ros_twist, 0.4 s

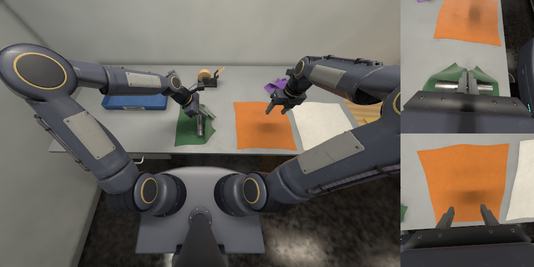R 406 -351 983, 0 0 -100, -1 -100 0, 62. L 416 -23 951, 0 -61 -79, -100 1 0, 3. Base. Head 0 63. Camera 36 -1 1488, 45 0 -89, 0 -100 0

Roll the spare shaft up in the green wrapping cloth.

right_twist: {linear: {x: 0.000, y: 0.001, z: 0.000}, angular: {x: 0.00, y: 0.00, z: 0.00}}
right_gripper: {position: 0.062}
left_twist: {linear: {x: 0.001, y: 0.085, z: -0.040}, angular: {x: -0.65, y: 0.02, z: 0.01}}
left_gripper: {position: 0.006}
cmd_vel: {linear: {x: 0.000, y: 0.000}, angular: {z: 0.000}}
head: {pan: 0.00, tilt: 0.00}
